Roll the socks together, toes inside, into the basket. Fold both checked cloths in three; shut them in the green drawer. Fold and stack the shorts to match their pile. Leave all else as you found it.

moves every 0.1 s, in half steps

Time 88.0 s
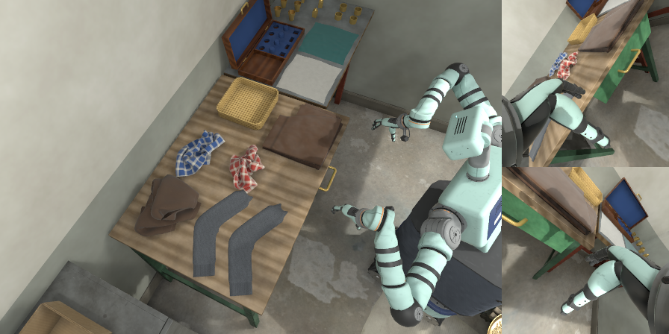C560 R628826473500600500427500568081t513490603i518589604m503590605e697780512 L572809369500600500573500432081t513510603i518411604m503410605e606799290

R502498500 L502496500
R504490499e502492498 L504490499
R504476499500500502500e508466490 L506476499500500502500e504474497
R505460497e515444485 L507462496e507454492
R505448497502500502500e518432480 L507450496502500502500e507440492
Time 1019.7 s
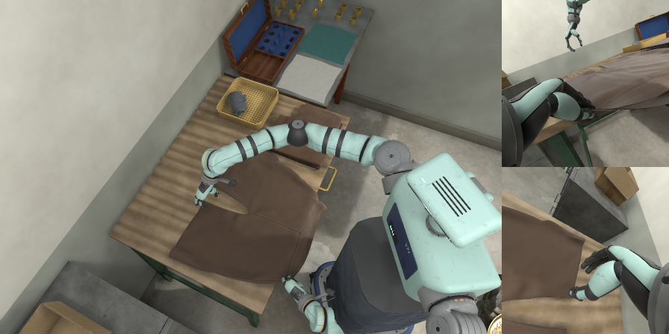C560 R449797385514598511421518441040t513513605i518565605m503565605e528746421 L521834324493581559583537459000t511466605i518459605m503457606e580793227

L508494519502508500500 B503496521
L508498519500508500500 B503496521
L506498517500508500500 B503496520
L505496515500508500500 B503496519
L505496515500508500500 B502496518
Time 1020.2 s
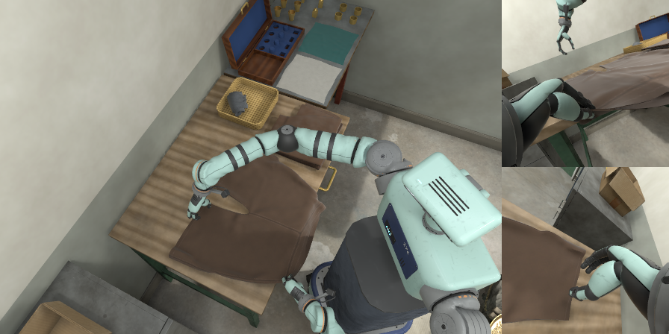C560 R443797374513598512426518435040t513513605i518565605m503565605e520746416 L521833324493580559583538459000t511466605i518459605m503457606e582791228

L507498515500508500500 B502496517
L507496515500506500500 B503496516
L505496513500506500500 B502496516
L505498513500506500500 B502497515
L507496513500506500500 B502497514
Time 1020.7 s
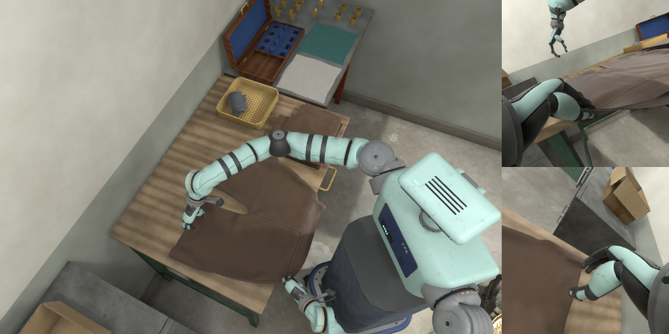C560 R439797365512598513430518430040t513513605i518565605m503565605e513746411 L521833324493580559583537459000t511466605i518459605m503457606e583790229

L506496509500506500500 B502497513
L504498509500506500500 B502498512
L504496509 B502498511
L504496507500504500500 B501498510
L504498507500504500500 B501498508
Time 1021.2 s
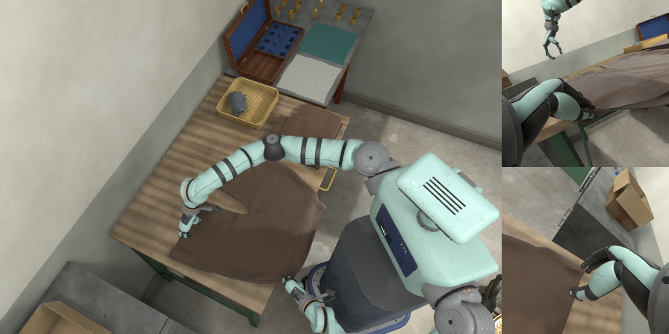C560 R437797357512598514434518427040t513513605i518565605m503565605e508746408 L521833324493580559583537459000t511466605i518459605m503457606e583788229

L506498507 B501498507
L505496505500502500500 B501498507
L503496504 B501499506
L503496504500502500500 B501499504
B500499503
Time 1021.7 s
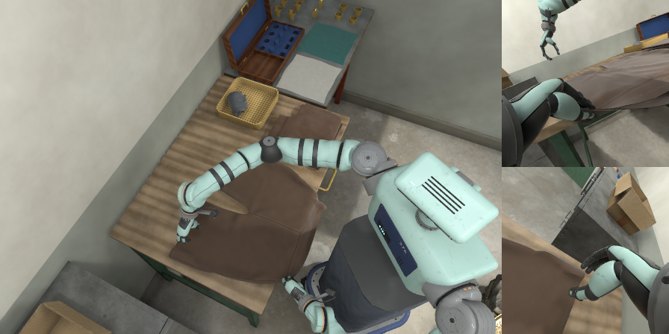C560 R436797354511598514435518426040t513513605i518565605m503565605e506746406 L521833324493580559583537459000t511466605i518459605m503457606e583788230

L502498502500502500500
hold
hold
hold
hold
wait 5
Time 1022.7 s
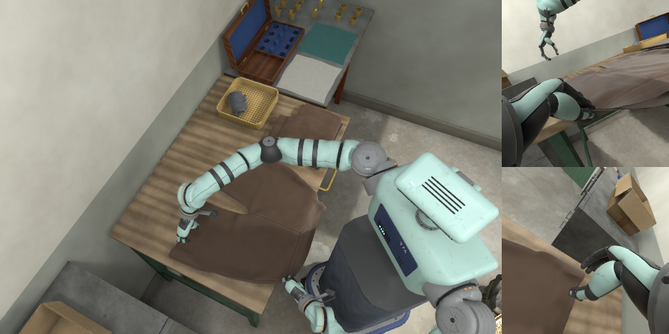C560 R436797354511598514436518426040t513513605i518565605m503565605e506746406 L521833324493580559583537459000t511466605i518459605m503457606e583788230

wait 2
L502496500
R504494499
Re496506501 L502496500e495508495
Re495512503 Le492516491
R502496500e493516506 L502496500e491520488
Re491516506 Le489520486
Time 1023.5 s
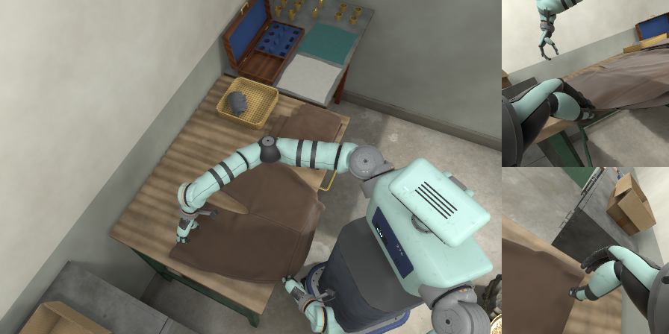C560 R436796354511598514436518426040t513513605i518565605m503565605e505748407 L521833324493580559583537459000t511466605i518459605m503457606e582791228

R504492499e491520508 L502494500e487524486
Re489522508 Le487528484
Re489522506 Le485530485
Re489524506 Le483530485
Re489524504 Le483530485
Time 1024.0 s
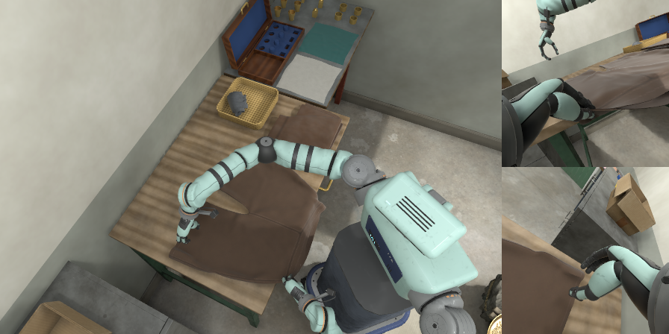C560 R436796354511598514435518426040t513513605i518565605m503565605e502754411 L521833324493580559583537459000t511466605i518459605m503457606e579799224

R502496500e488524502 Le481530488
R502496500e488522502 Le481528488
Re490520500 L502498500e483524489
R504496499e492516500 Le486520493
Re493514497 Le489514494
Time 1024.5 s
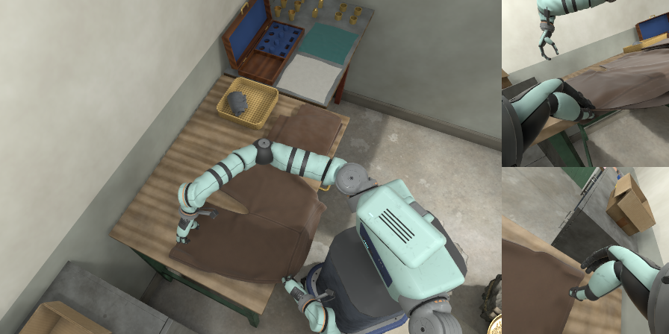C560 R436796354511598514436518426040t513513605i518565605m503565605e500759413 L521833324493580559583537459000t511466605i518459605m503457606e575807222

R504500499 L504498499
hold
hold
L502500502
R502498500
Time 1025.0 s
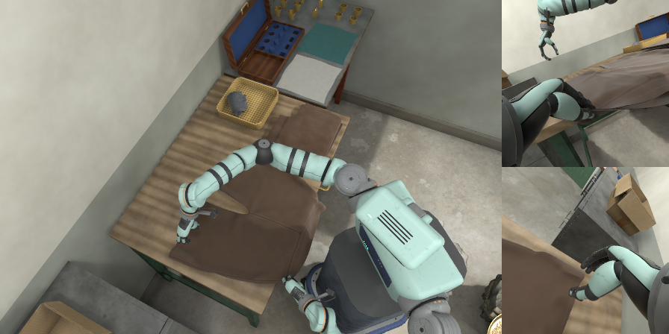C560 R436796354511598514436518426040t513513605i518565605m503565605e500760413 L521833324493580559583537459000t511466605i518459605m503457606e575808221

hold
R502498500t500498499i500502500m500502500
R498504500500498502500t500496499i500505500m500504500
R494510499499496504500t500496500m500504500
R485516497497496507500
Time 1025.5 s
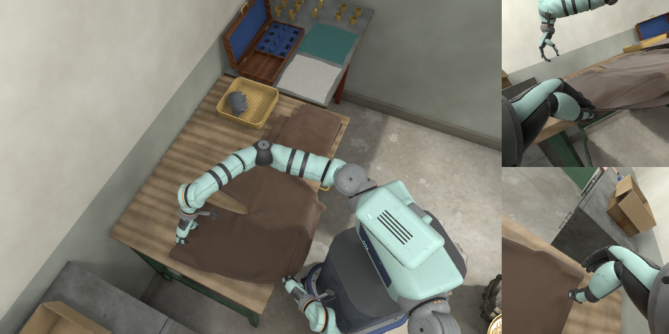C560 R434798354509599513437516424047t512510604i518569605m503569605e500761413 L521833324493580559583537459000t511466605i518459605m503457606e575808221

R479522498498494509500
R477526497498492509500
R475530497498492509500
R475530497498492511500
R475528497497492513500
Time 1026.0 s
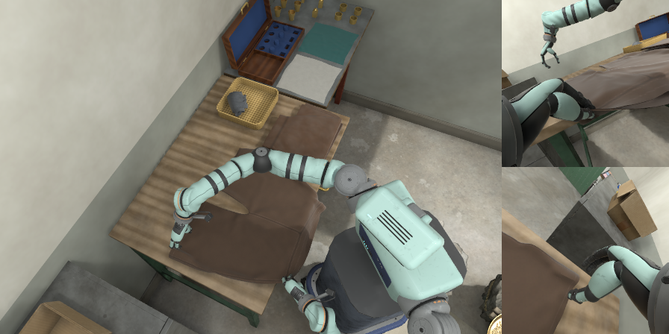C560 R426807353500599511442509419048t513509605i518570605m503570605e498767409 L521833324493580559583537459000t511466605i518459605m503457606e575808221

R475528497496492511500
R475530497498492511500
R477528497498494511500
R479524496498494509500
R485518495498494509500
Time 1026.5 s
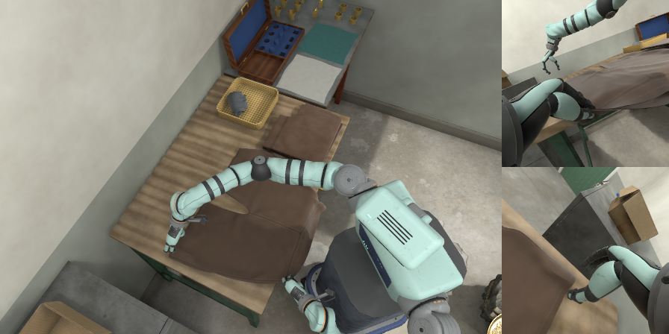C560 R418815352491599508447502415048t513509605i518570605m503570605e497773404 L521833324493580559583537459000t511466605i518459605m503457606e575808221

R489514498497496507500
R496506501
R500500500500500502500
hold
R504496499
hold
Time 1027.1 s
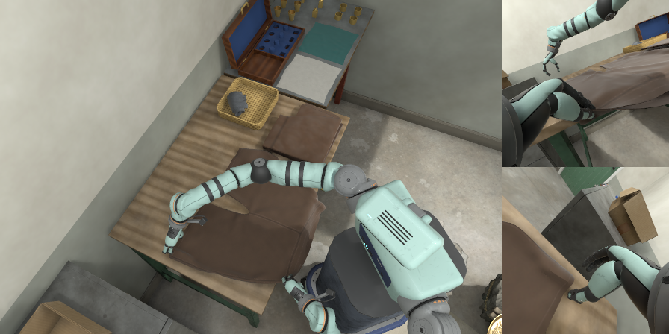C560 R417817352488599507448500415048t513509605i518570605m503570605e497775403 L521833324493580559583537459000t511466605i518459605m503457606e575808221

hold
R504496499
R506494499
hold
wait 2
R502502498500498500500
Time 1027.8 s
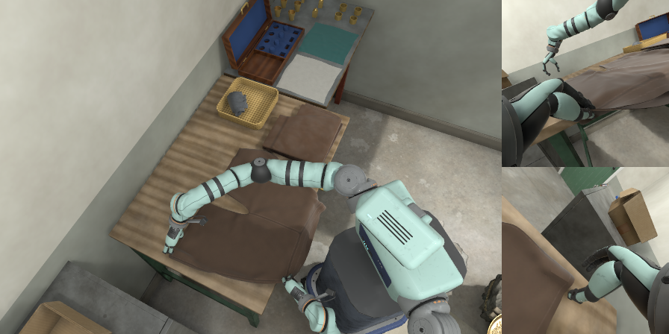C560 R417817351488599507448500415048t513509605i518570605m503570605e497775403 L521833324493580559583537459000t511466605i518459605m503457606e575808221

R499508496
R499514494500498502500
R499520494501496504500
R499522494503494504500
R501522494502494502500
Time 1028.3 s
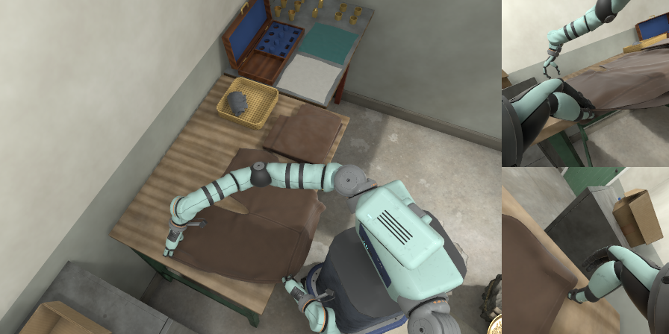C560 R416822350487599508451500413048t513509605i518570605m503570605e497777400 L521833324493580559583537459000t511466605i518459605m503457606e575808221

R501524494500496502500
R501526496500496502500
R502524498
R502524500500498502500
R502524500
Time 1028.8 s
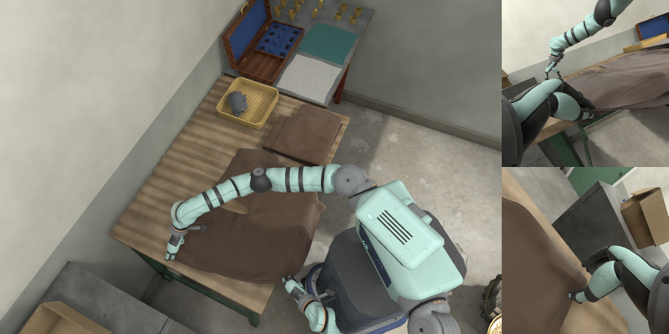C560 R415830349485599508454500411048t513509605i518570605m503570605e497781396 L521833324493580559583537459000t511466605i518459605m503457606e575808221

R502520500
R504516499
R504510499
hold
R504498501
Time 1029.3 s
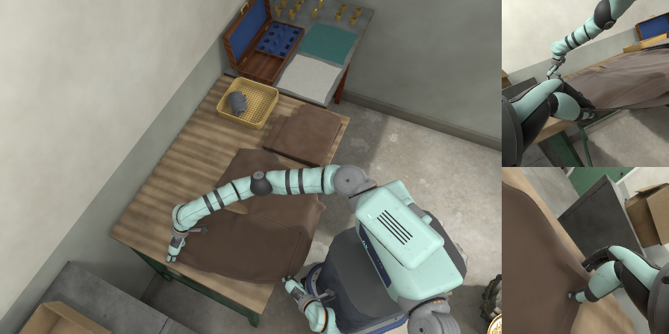C560 R415834349485599508454500411048t513509605i518570605m503570605e498783394 L521833324493580559583537459000t511466605i518459605m503457606e575808221

hold
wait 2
Rt500506500i500495500m500495500
R504498499
Ri500495500m500495500
Rt500505500i500495500m500495500
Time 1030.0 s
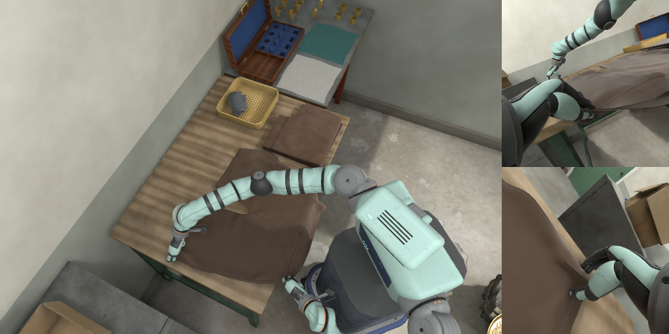C560 R415835349485599508454500411040t512513605i518566605m503565605e498783394 L521833324493580559583537459000t511466605i518459605m503457606e575808221

Ri500495500m500495500
Rt500504500i500495500m500495500
Rt500505499i500496500m500495500
Rt500506499i500496500m500495500
Rt500505500i500496500m500495500
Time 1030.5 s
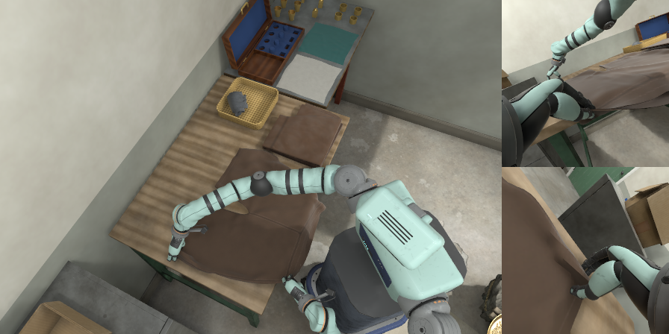C560 R415835349485599508454500411028t513517604i518559605m503557605e498783394 L521833324493580559583537459000t511466605i518459605m503457606e575808221

Rt500504500i500496500m500495500
Rt500504500i500495500m500495500
Rt500506500i500495500m500495500
Ri500495500m500495500
Rt500506500i500495500m500495500
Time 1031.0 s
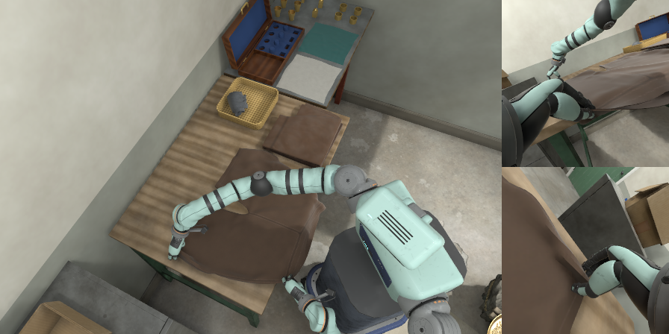C560 R415835349485599508454500411017t513521605i518552605m503550605e498783394 L521833324493580559583537459000t511466605i518459605m503457606e575808221

Rt500506500i500495500m500495500
Rt500507500i500495500m500495500
Rt500508499i500494500m500495500
Rt500509499i500494500m500494500
Rt500504499i499493499m500494500
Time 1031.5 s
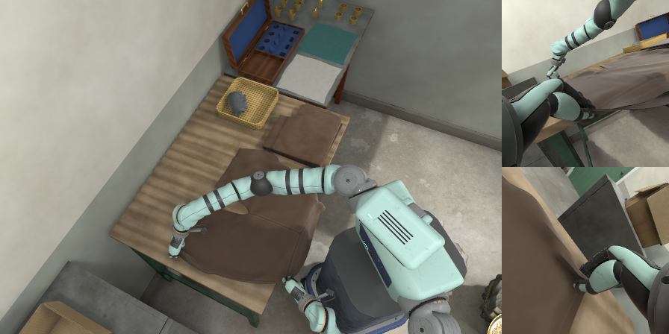C560 R415835349485599508454500411006t513527605i518546606m503543606e498783394 L521833324493580559583537459000t511466605i518459605m503457606e575808221

Ri499492498m500494499
Rt500511497i499492497m500496498
Rt502525491i498485493m501493495
Rt504536483i498480489m501490493
Rt504537481i497479488m501489493
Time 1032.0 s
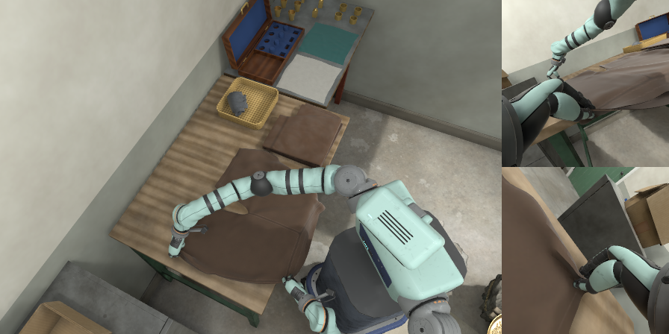C560 R415834349485599508454500411000t513528605i518541605m504540606e498783394 L521833324493580559583537459000t511466605i518459605m503457606e575808221

hold
R502496502
R503492504
R505486503i497478488m500488493
R505480505500500502500
R507478505
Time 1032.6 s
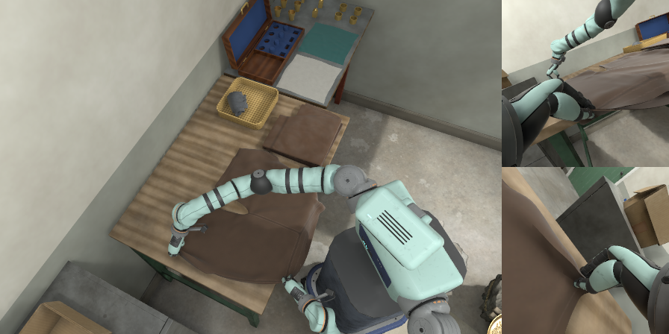C560 R415832350484598508454500411000t513528605i518541605m504540605e498783396 L521833324493580559583537459000t511466605i518459605m503457606e575808221

R507476505t504536481
R505476505500500502500t504537481
R505478503
R505482503m501487493
R504484501
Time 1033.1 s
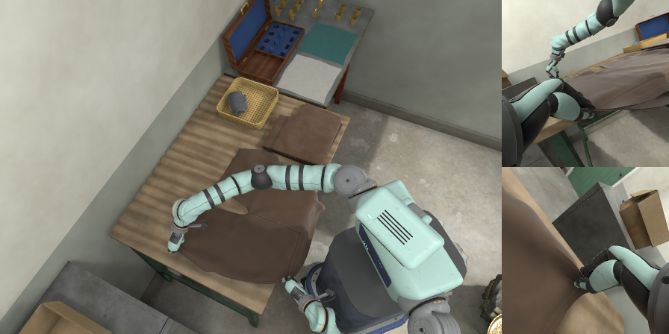C560 R416827351483598508454500411000t513528605i518541605m504540606e498781400 L521833324493580559583537459000t511466605i518459605m503457606e575808221

Ri497478487
hold
hold
R505488503i497477487m502487492 L502494500496504503500
R508480507 L502490502493506504500
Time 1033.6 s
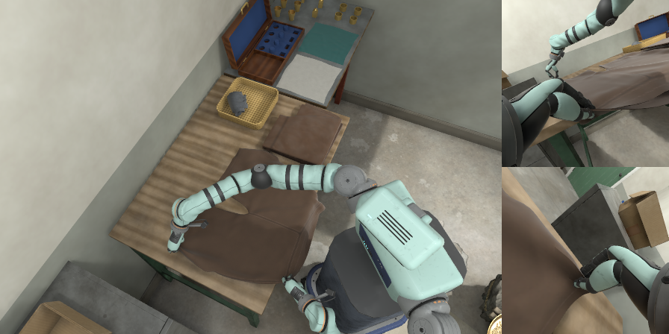C560 R416826351483598508454500411000t513528605i518541605m503540606e498780400 L521833324493581558582538457000t511466605i518459605m503457606e574807221

R508472509e497484515 L505488503489508504500
R508466511502500502500e497482517 L505484503485512507500
R509460512 L503482504481514508500
R509456514 L503482504479516508500
R511460514 L505482505481516508500
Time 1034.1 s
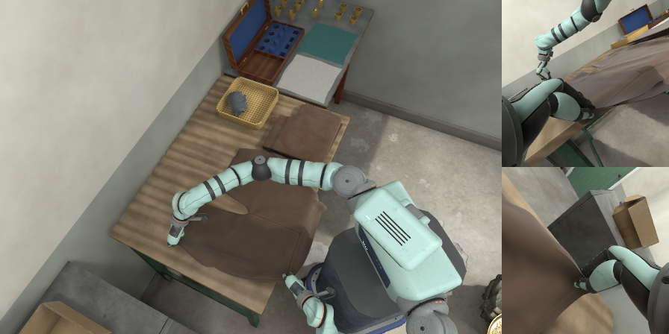C560 R417817354482598509454500411000t513528605i518541605m503540606e498776407 L521830324494588546574535443000t511466605i518459605m503457606e565798221

R513462514 L505482505481516508500
R511464514 L503482504479516508500
R511466512500500502500 L503482504479516508500
R511466512 L505484505481514508500
R511468514 L505484505481514508500
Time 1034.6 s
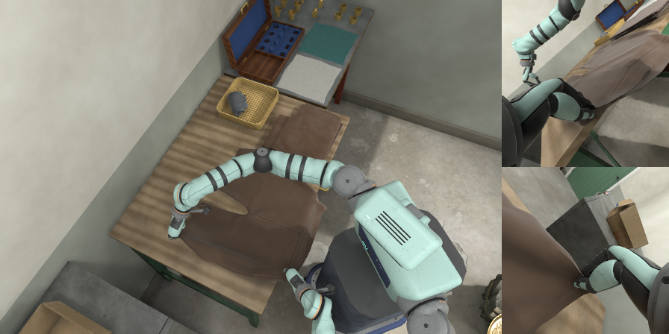C560 R420808358481598509454500411000t513528605i518541605m503540606e500772412 L521826325492595530562528427000t511466605i518459605m503457606e555786223

R511470514 L505484505484516512500
R511472512 L505484505487516515500
R511472512500500502500 L507484503487516517500
R513472512 L507484503487516517500
R511474514502500502500 L507486505487516515500
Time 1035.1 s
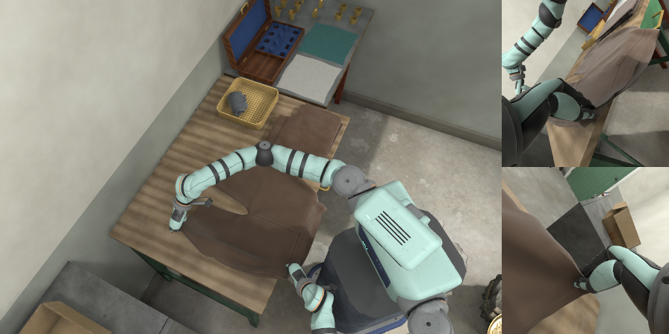C560 R422802362481598510454500411000t513528605i518541605m503540606e501768417 L522823326482597518547525415000t511466605i518459605m503457606e550778226

R511474514 L507486505487516515500
R511474514 L505486503487516517500
R513476512 L505486503487516517500
R513476512500502502500 L507486503489516517500
R511476512 L507486505489516517500
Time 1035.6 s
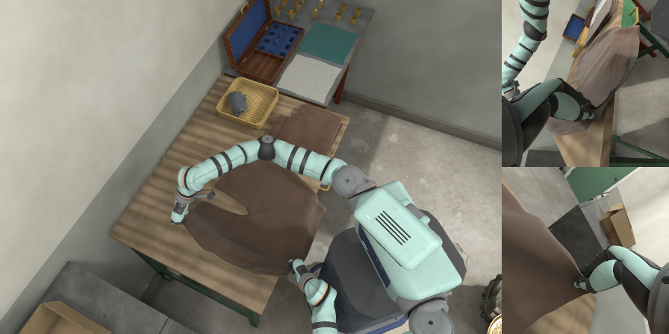C560 R424796366480597511454500411000t513528605i518541605m503540606e503766421 L522820327469594511529520406000t511466605i518459605m503457606e547771228

R511476514 L507486505487516517500e488468513
R513478514502498502500 L507488505487516515500
R513480514 L507488505487516515500
R511482514 L507488503487516517500
R511482512 L505486503487516517500
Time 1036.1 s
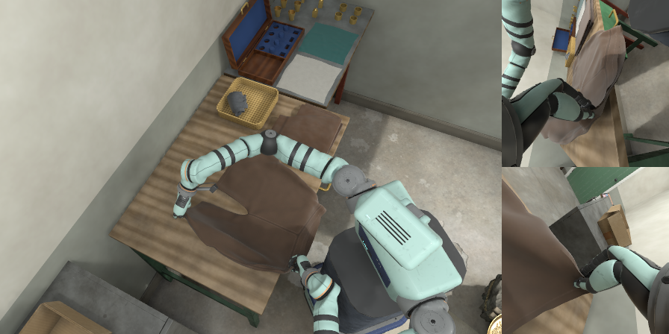C560 R427791371478597511454500411000t513528605i518541605m503540606e505763425 L523817329455589505512511401000t511466605i518459605m503457606e544764232

R513482512500502502500 L507488503487516517500
R513484512 L507490505489514515500
R511488512 L507490505491512514500
R508490509 L507490503492510512500
R507492505 L504492501493508508500
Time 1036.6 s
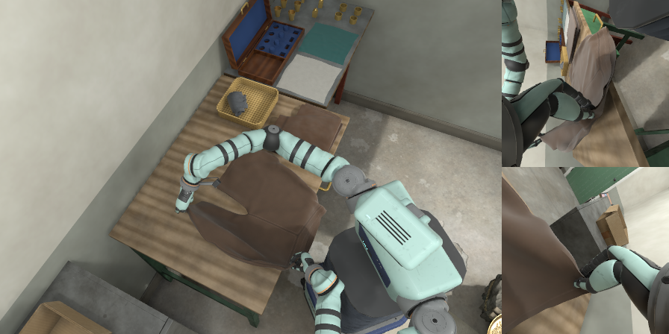C560 R429788374478597512454500411000t513528605i518541605m503540606e508761428 L523815330444583503498502400000t511466605i518459605m503457606e542759235

hold
L502498498498502502500
R504496499
L504496499500500500500
L504496499
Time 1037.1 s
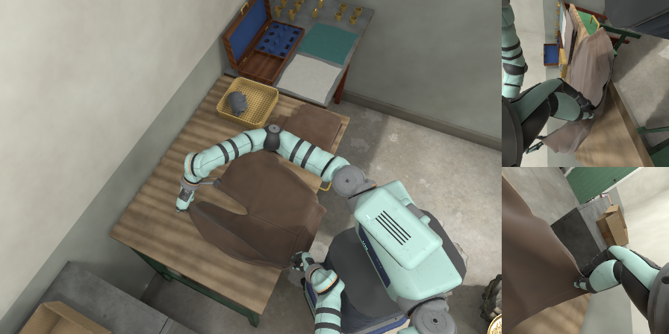C560 R429788374478597512454500411000t513528605i518541605m503540606e508761428 L523814330443582502496500400000t511466605i518459605m503457606e542758235

hold
hold
B498498500
B492493500
R504494501500500502500 B483485500
B475476501
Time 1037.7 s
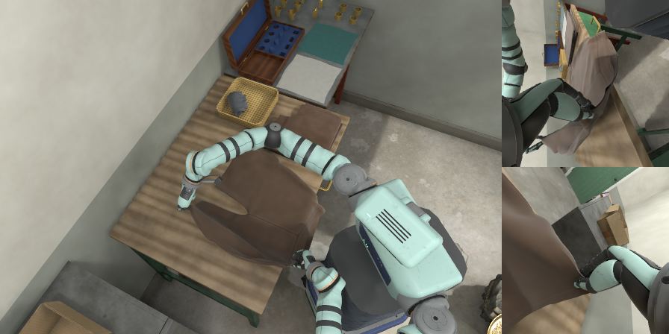C560 R430788376478597512454501411000t513528605i518541605m503540606e511761433 L524815332443582503496500400000t511466605i518459605m503457606e545758240

B467469501
B461463500
B457460500
B455458500
B455458500
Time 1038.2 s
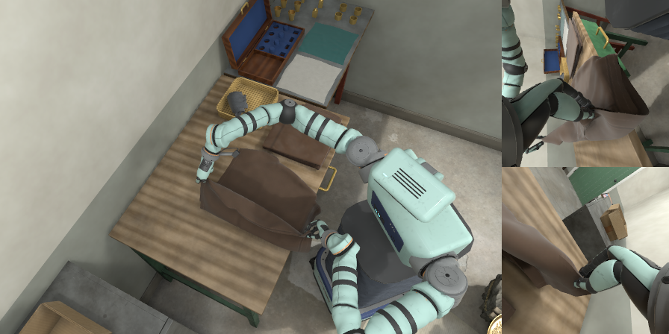C560 R444788402477597512454500411000t513528605i518541605m503540606e525761459 L538814358443582502496500400000t511466605i518459605m503457606e559758266

B457460501
B461463501
B467469500
B474476500
B483484500
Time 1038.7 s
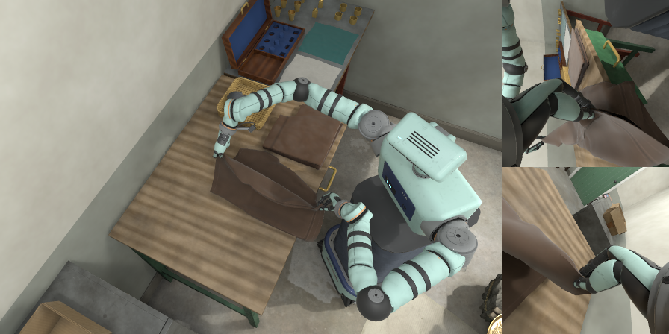C560 R459788429477597511454500411000t513528605i518541605m503540606e537761483 L553814385443582502496500400000t511466605i518459605m503457606e572758290

B492493500
hold
hold
hold
hold
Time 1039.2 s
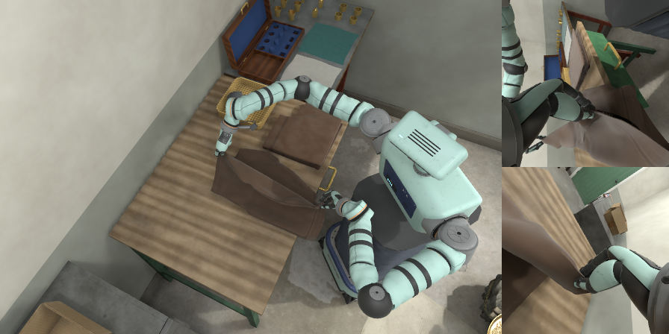C560 R459788430477597512454500411000t513528605i518541605m503540606e538761485 L553814386443582502496500400000t511466605i518459605m503457606e573758292

R507494505
hold
L501498496
L501498496
R502496498
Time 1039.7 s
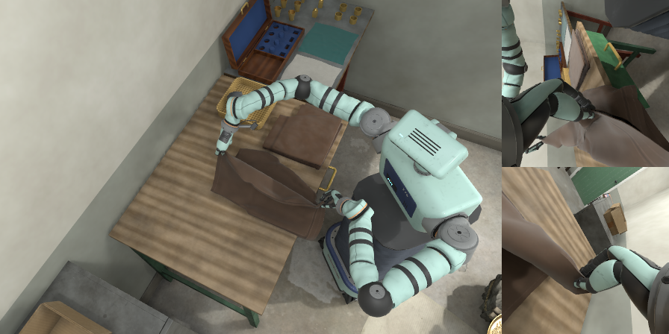C560 R460788431477597512454500411000t513528605i518541605m503540606e538761485 L554814387443582502496500400000t511466605i518459605m503457606e573758292

hold
hold
hold
hold
hold
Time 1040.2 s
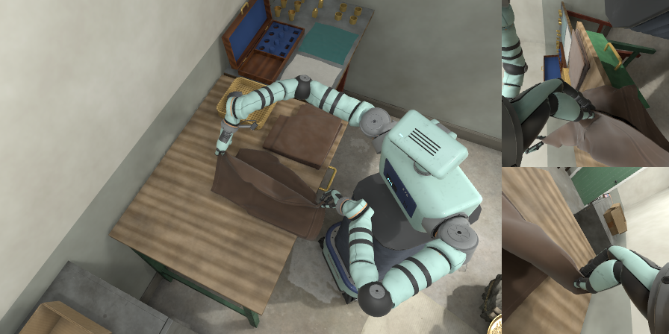C560 R459788431477597512454500411000t513528605i518541605m503540606e538761485 L554814387443582502496500400000t511466605i518459605m503457606e573758292

hold
hold
hold
R504496501495500503500 L504498499495502503500
R505496503487500505500 L504498501489506506500
R506496507481498508500 L505498503486510511500
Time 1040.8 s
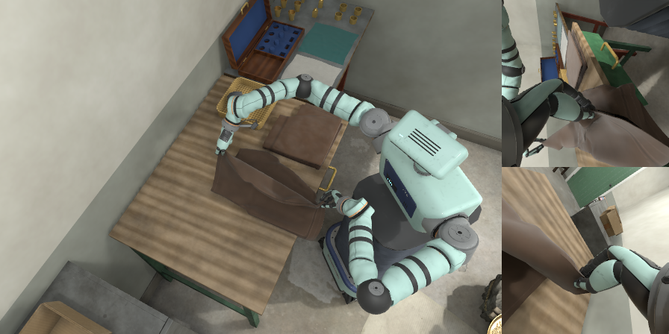C560 R460788431475597505454493411000t513528605i518541605m503540606e540762487 L554814387440580500493494400000t511466605i518459605m503457606e572756294

R508498509476498511500 L505498503482512514500
R508498509472498512500 L507498503479512515500
R508496509472498512500 L507498503477514515500
R506496509470500512500 L505498503477514517500
R506498509468498513500 L507500503475514518500
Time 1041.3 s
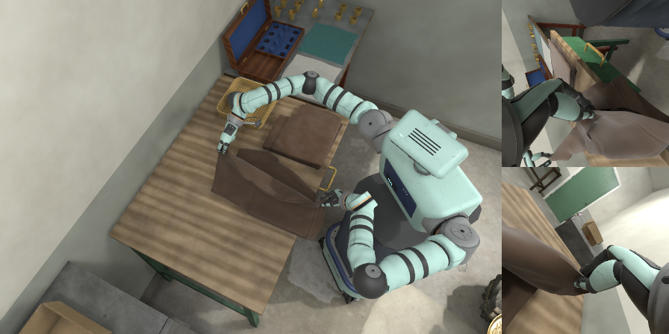C560 R460788433464591479458464417000t513528605i518541605m503540606e547767496 L554815388428569492483472405000t511466605i518459605m503457606e569749302

R506500509470498512500 L507500503475514516500
R508500509470500512500 L505500503477514515500
R508498507470498514500 L505498503477514517500
R508500507470498514500 L506498501477514517500
R506500509470498512500 L506500501477514517500
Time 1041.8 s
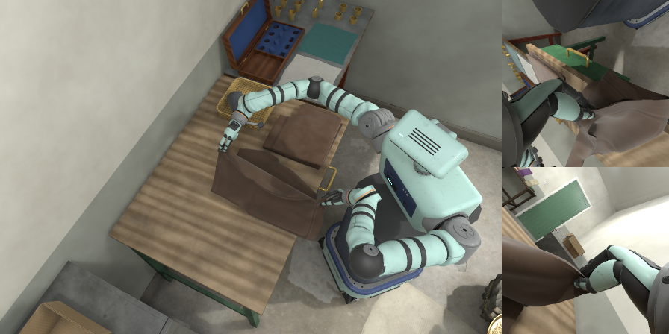C560 R461788435454576454465437431000t513528605i518541605m503540606e553779500 L554815388417555489477448418000t511466605i518459605m504457606e567742313

R506500509470498512500 L506500501475514518500
R506500507472500512500 L504500501477512515500
R505500505474500512500 L505498503480512512500
R505498503480498510500 L506498501484510512500
R505498503485498507500e501546475 L504498499488506509500
